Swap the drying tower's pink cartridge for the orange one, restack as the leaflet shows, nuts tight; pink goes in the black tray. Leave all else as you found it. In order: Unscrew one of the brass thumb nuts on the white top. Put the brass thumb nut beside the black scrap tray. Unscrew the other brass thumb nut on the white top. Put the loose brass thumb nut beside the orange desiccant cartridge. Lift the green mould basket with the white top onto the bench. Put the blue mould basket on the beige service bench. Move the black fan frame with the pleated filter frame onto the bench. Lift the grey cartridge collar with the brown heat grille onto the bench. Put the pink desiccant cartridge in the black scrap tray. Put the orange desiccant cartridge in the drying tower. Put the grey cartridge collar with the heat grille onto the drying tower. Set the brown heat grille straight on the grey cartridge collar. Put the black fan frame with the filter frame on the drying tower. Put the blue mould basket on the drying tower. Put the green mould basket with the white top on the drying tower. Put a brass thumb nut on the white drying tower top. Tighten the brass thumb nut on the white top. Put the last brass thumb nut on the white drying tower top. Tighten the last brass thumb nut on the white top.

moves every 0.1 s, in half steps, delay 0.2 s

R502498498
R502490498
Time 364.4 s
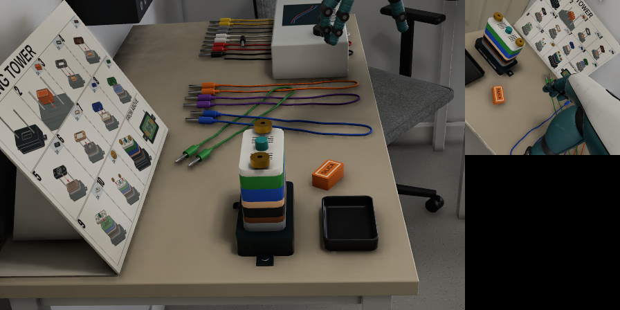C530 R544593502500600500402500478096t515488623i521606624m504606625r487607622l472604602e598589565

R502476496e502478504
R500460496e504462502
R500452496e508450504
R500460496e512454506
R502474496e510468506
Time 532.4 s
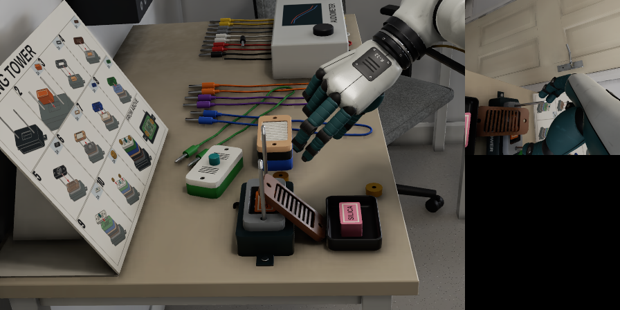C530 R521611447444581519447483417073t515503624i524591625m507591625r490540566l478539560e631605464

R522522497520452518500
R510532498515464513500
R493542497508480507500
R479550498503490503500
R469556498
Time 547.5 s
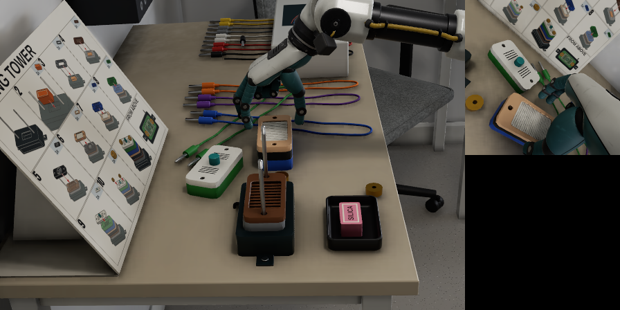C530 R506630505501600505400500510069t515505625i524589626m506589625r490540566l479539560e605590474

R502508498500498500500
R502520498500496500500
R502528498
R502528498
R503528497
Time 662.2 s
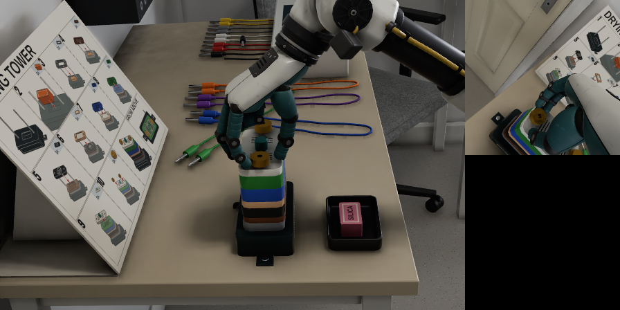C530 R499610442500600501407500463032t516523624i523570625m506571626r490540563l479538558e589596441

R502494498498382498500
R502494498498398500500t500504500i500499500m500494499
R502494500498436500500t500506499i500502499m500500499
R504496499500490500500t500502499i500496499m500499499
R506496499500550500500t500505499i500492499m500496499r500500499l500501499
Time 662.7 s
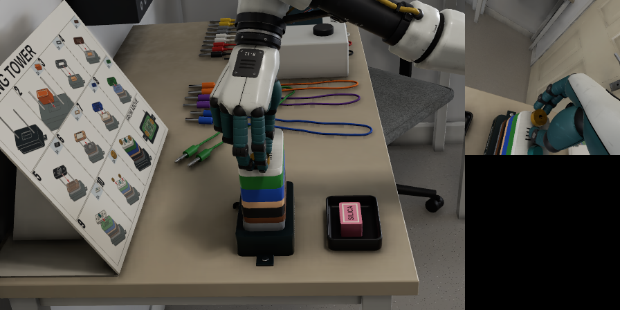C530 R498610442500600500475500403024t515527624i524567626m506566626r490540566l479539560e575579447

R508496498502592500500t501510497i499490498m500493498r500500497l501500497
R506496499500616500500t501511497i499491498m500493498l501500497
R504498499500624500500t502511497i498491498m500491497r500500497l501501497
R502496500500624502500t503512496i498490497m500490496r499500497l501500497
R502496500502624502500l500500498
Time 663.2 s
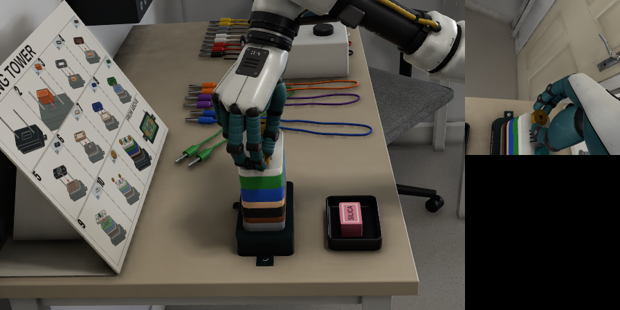C530 R499610441500600500434501424018t514532623i524564626m506566625r491540563l479539557e585590447

R502496500502624500500r500500497l500500498
R504496499502620500500t501512497l500500498
R504496499502622500500m499492497r500501497l500501498
R504496499502620500500
R504496499502624500500
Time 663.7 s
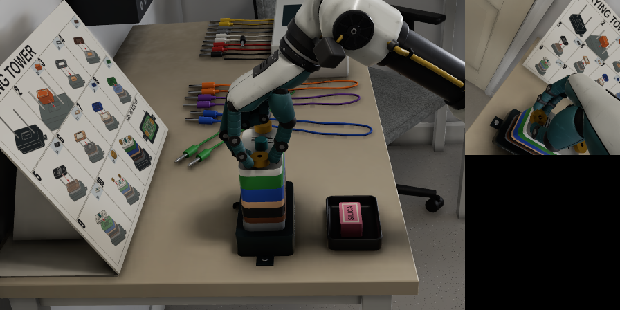C530 R499610441500600499404500527018t516531623i524564626m507565625r490540559l479539553e591598421

R502496500502622500500t500513496r500501499l500501499
R502496500502624498500
R502496500502616498500t500510497i499493498m500495498
R504496499502580500500t500503500i500498500m500499500
R504496501502540500500t500499500i500502500m500502500r500499501l500499501
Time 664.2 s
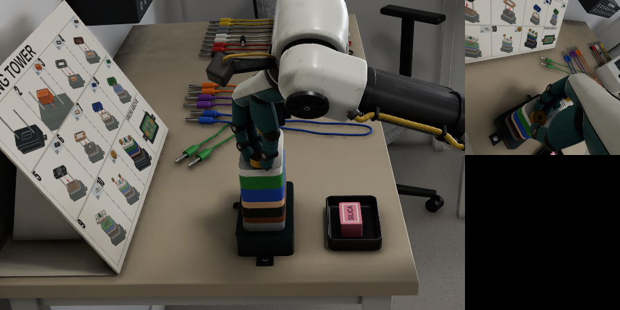C530 R498610441499600499465501594017t516531624i524563625m506564625r490542557l478541552e583590412

Rt501497500i500504500m500504500
R504496499t500496500i500507500m500506500
Rt500495500i499507500r500500503l501499502
Rt499496500i499504500r500499503l501498503
Rt499498500l501499505
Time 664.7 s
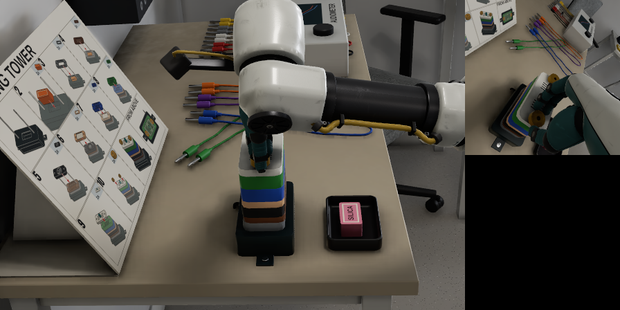C530 R499610441500600500502500600028t516526624i525568626m506569625r490541558l478540552e576582412

Rm500501500r500500502
R503496497500490500500r500500502
R503496497500452500500r500500502l500500502
R503498497500412500500r500500502
R506498499500388500500r500500502
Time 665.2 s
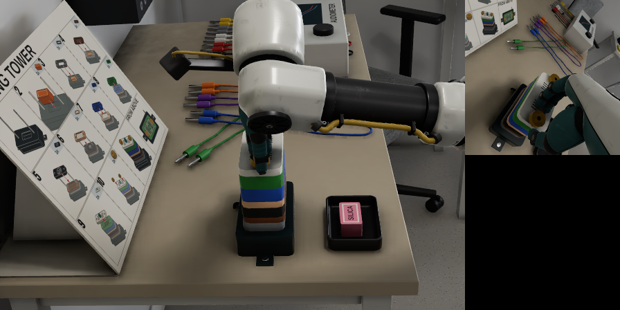C530 R498610441500600500499500600033t515523624i524571626m506571625r491540562l479539558e576583412

R506496501500380500500r500500502l500500501
R504496501500378500500
R502496500500376502500r500500502
R500496500500380502500
R502496500500380500500
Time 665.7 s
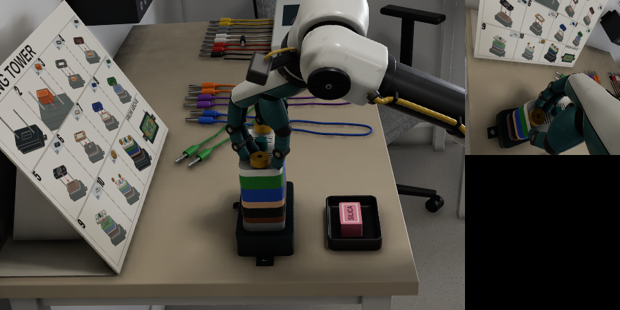C530 R499610441501600500416501554033t515523624i524571626m506571625r491540565l479539560e591598419

R502498500500382500500
R502496500500382500500
R502496500500380500500
R502496500500378498500t500503500i500496500m500497500
R502496500498380498500t500505500i500494500m500496500
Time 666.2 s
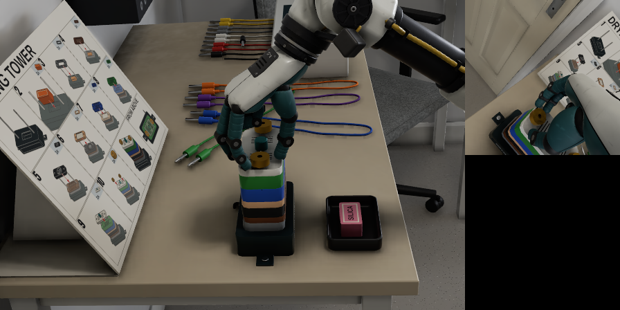C530 R499610442500600501410500457033t515523624i524571626m506571625r491540566l479539560e589595442

R500496500498384498500i500494500m500496500
R502494498498412498500t500504500i500499499m500496500
R503494497498448498500t500504500i500500499m500501500
R506496499500508500500t500504500
R506496501502566500500t500502499i500498500m500499500r499500499
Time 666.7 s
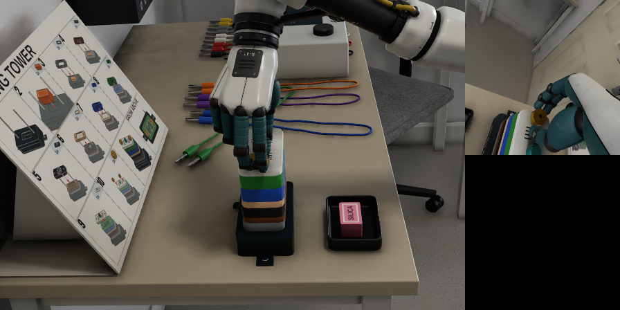C530 R498610442500600500473500404024t515528624i524567626m506567625r491540566l479539560e576581447

R506498499502604500500t500507498i499494500m500494499r499500498l500501498
R503496497500618500500t501512496i499491498m500491497r500500497l501500497
R502498498500620502500t501513496m500491497r500500497l501501497
R502498498500622502500r500500497l501501497
R502496498500622502500r500500497
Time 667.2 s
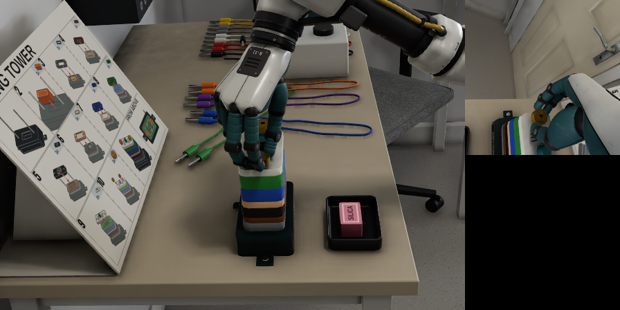C530 R499610442501600500423501436018t515533623i524565625m506567625r490540564l479539557e588594444

R502496500500620500500i498493498r500500497l500500498
R502496500502618500500r500500497l500500498
R502496500502622500500l500500498
R502496500504624499500r500501497l500501498
R502496502502626500500
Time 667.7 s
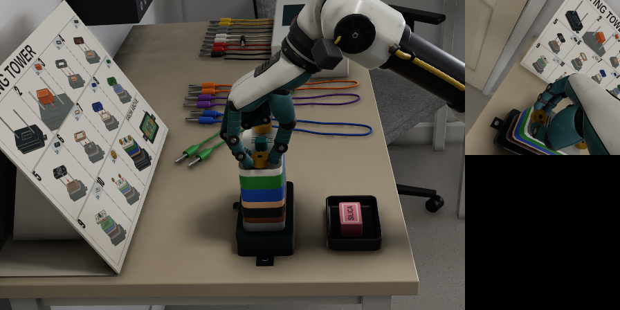C530 R499610441500600499405500533018t516532623i524565625m506566625r490540559l479540554e591598420

R502496502502624500500
R502496502502624500500r500501499l500501499
R502496502502606500500t500507498i499496499m500497499
R505494503502568500500t500501500i500499500m500499500r500500501l500500501
R505496503502510498500t500498500i500502500m500502500r500499501l500499501
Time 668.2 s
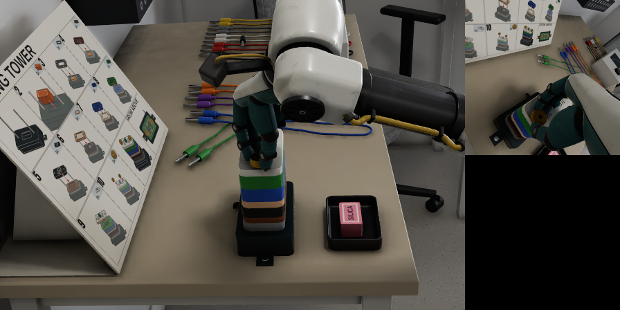C530 R498611441500600499470501596018t516532624i524565625m506565625r490541557l478541552e582589411

R506496501500448498500t500497500i500505500m500504500
R506498501500404500500t500497500i500505500m500505500
R506498501500382500500i500503500m500503500
R504496501500376500500t500498500r500500501l501500501
R502496500500376500500t499497500r500500502
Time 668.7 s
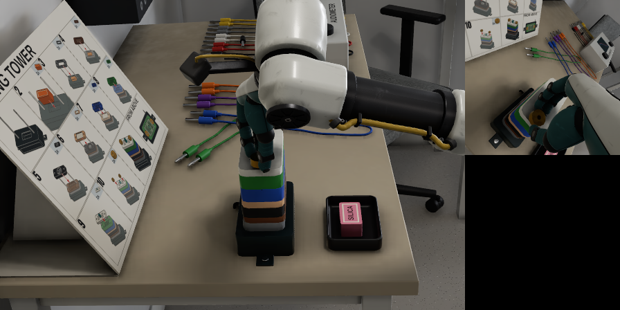C530 R499610441500600500458500591027t516527624i524569625m506570625r490540558l478541552e585592412

R500496500500378502500t499497500i500501500r500501504l501498503
R500496500500378502500m500501500r500500504l501497503
R502496500500382500500r500499503l501498503
R504496499500384498500t499499500r500499503l500500502
R502496500498382498500l500500502
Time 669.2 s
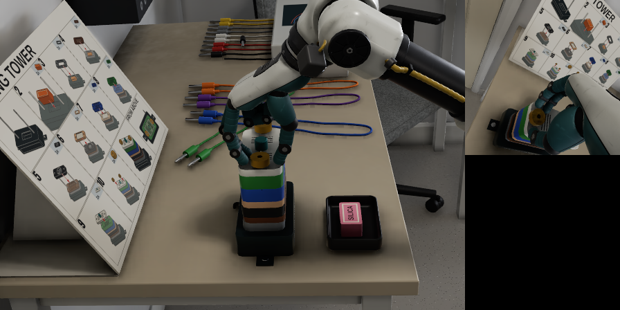C530 R499610442500600501402500520031t516524624i524570625m506570625r490541562l479539555e592599425

R502496500498380498500r500500502
R502496500498378500500t500504500i500496500m500495500r499501502l500501502
R502494500498380500500
R502494500498388498500t500504500i500496500m500495500
R502494498498422498500t500503500i500501500m500501500
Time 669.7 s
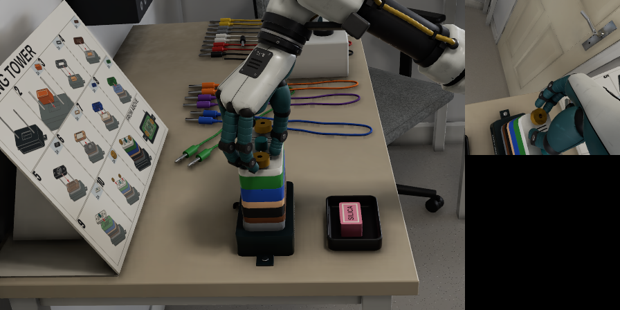C530 R499611442500600501439501421028t515525624i524569625m506568625r490540565l479539559e582588447

R503494497498458500500t500503500m500501500
R506494499500484500500t500503500
R504494499500496500500t500499500i500499500m500499500
Rt500504499i499496500m500496499r500500499
R502498498t501510497i499493499m500493498r500500497l500500497
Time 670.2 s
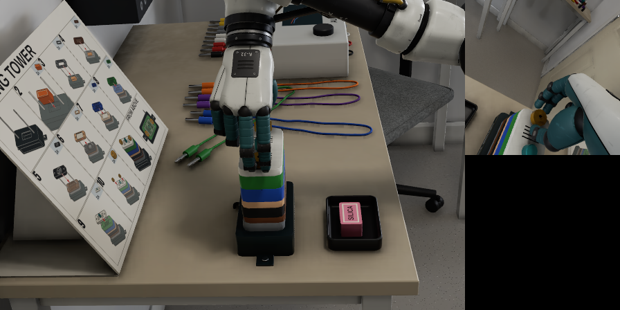C530 R499610442500600500483500402024t515530624i524569625m506568625r490540566l479539559e574578447

Rt501515496i499492498m500491497l501500497
R502498500500524500500t501516495i499493498m500491497r500500497
R504496499500564500500t501516495i499493498r500500497l501501498
R504496499502598500500t501517494i499492498m499490496l501500498
R503496497502612500500t501519493i499491497m499489495r500500497l500500498
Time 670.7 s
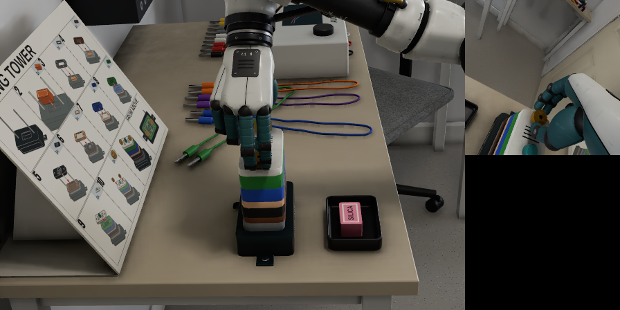C530 R499610442500600500478500402018t516532623i524565625m506566625r490540563l479539557e575580447

R502498498500616502500l500500498
R502496498500618502500i498491497r500501497l500500498
R502496498500618502500
R500496500502616500500t501518493m500489496r500501498l500501498
R500496500502616500500t500516495i499493498m500490497r500501498
